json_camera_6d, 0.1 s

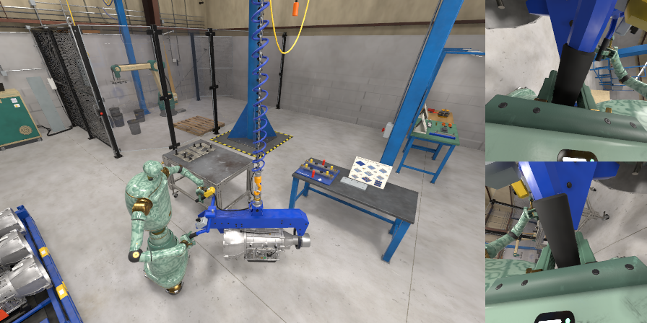R -425 611 1742, 20 -24 95, 47 88 12, 33. L -416 401 2102, 18 80 -58, -44 -46 -77, 33. Base. Camera 1616, 0 -86 -50
{"right": {"position": [-0.425, 0.611, 1.742], "rotation": [0.861, -0.418, -0.291, 0.466, 0.876, 0.123], "gripper": 0.033}, "left": {"position": [-0.416, 0.401, 2.102], "rotation": [0.878, -0.395, -0.271, -0.444, -0.457, -0.771], "gripper": 0.033}, "base": [0.000, 0.000, 0.000]}

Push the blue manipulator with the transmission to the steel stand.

{"right": {"position": [-0.420, 0.611, 1.741], "rotation": [0.864, -0.414, -0.285, 0.463, 0.877, 0.131], "gripper": 0.000}, "left": {"position": [-0.413, 0.398, 2.101], "rotation": [0.881, -0.392, -0.266, -0.436, -0.453, -0.777], "gripper": 0.000}, "base": [0.005, -0.003, 0.006]}
